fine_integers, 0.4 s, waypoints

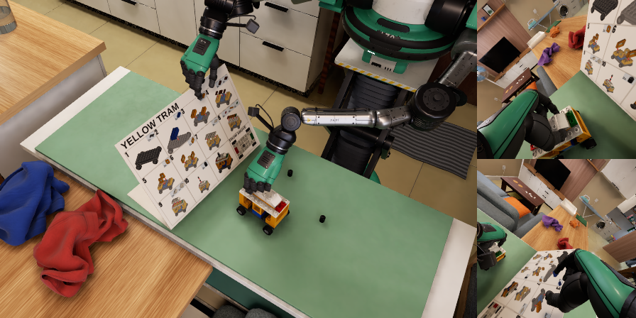R 501 -338 333, 0 0 -100, 100 0 0, 23, tips 15 20 124, 15 73 126, 7 44 74, -10 40 66, -21 39 60. L 571 -136 131, -1 -3 -100, -99 11 0, 15, tips 15 -26 124, 17 -67 126, 6 -45 63, -10 -43 56, -22 -42 51. Base. Camera 1111 146 1017, -53 -33 -78, -53 85 0
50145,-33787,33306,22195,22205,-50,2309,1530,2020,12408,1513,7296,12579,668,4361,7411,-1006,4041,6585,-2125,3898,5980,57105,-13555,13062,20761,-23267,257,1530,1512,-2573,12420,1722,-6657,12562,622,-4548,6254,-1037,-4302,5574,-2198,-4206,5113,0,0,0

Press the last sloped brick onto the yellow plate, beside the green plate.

50067,-33759,33336,22190,22201,-44,2328,1518,2032,12408,1508,7276,12580,667,4367,7428,-1010,4047,6555,-2163,3901,5923,57072,-13592,13293,20752,-23274,266,1934,1506,-2369,12427,1660,-7024,12570,624,-4475,6337,-1058,-4333,5542,-2159,-4205,5127,-4,-3,-1
